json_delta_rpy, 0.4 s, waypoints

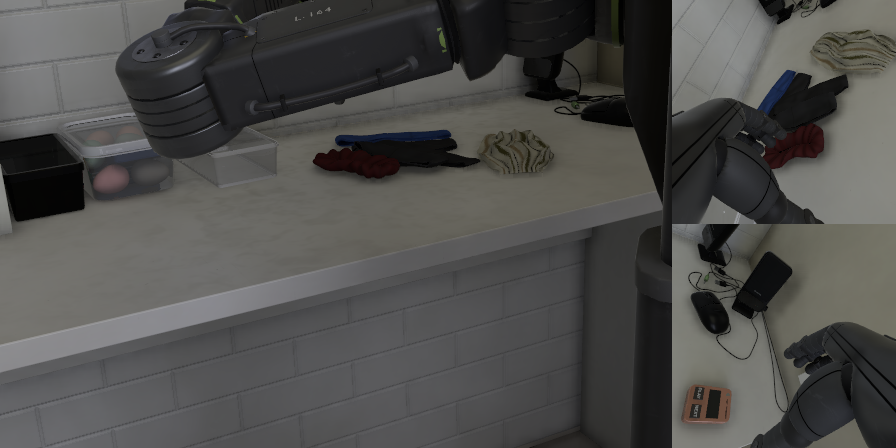R 569 51 250, 0 0 -100, 100 0 0, 81, tips 13 -10 103, 18 89 104, 3 90 105, -11 90 102, -24 88 86. L 344 474 144, 0 0 -100, -100 -1 0, 76, tips 13 5 104, 18 -83 105, 3 -84 105, -10 -84 102, -24 -84 88. Camera -746 91 374, 88 34 -33, 33 -94 -6

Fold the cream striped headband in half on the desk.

{"right": {"position": {"x": 0.7, "y": 0.2, "z": -0.3}, "rotation": {"roll": 0.1, "pitch": 0.0, "yaw": 0.0}}, "left": {"position": {"x": 83.5, "y": -56.0, "z": -12.4}, "rotation": {"roll": 0.2, "pitch": -0.1, "yaw": 4.2}, "grip": 0.76, "thumb": {"thumb_x": 0.0, "thumb_y": -10.3, "thumb_z": 0.2}, "index": {"index_x": 0.0, "index_y": 6.7, "index_z": 0.1}, "middle": {"middle_x": 0.0, "middle_y": 7.4, "middle_z": 0.0}, "ring": {"ring_x": 0.0, "ring_y": 8.7, "ring_z": -0.1}, "little": {"little_x": 0.9, "little_y": 6.5, "little_z": 3.4}}}
